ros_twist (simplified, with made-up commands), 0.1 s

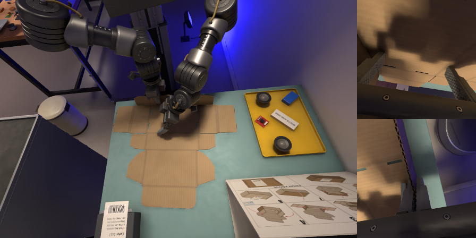R 465 -89 894, 3 -1 -100, -94 35 -3, 3. L 555 -104 868, -20 -54 -81, 94 -35 0, 109. Base. Camera 944 -91 1522, -49 8 -87, 31 95 -9

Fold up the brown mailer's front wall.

right_twist: {linear: {x: 0.000, y: 0.000, z: 0.000}, angular: {x: 0.00, y: 0.00, z: 0.00}}
right_gripper: {position: 0.000}
left_twist: {linear: {x: 0.000, y: 0.000, z: 0.000}, angular: {x: 0.00, y: 0.00, z: 0.00}}
left_gripper: {position: 0.110}
cmd_vel: {linear: {x: 0.000, y: 0.000}, angular: {z: 0.00}}
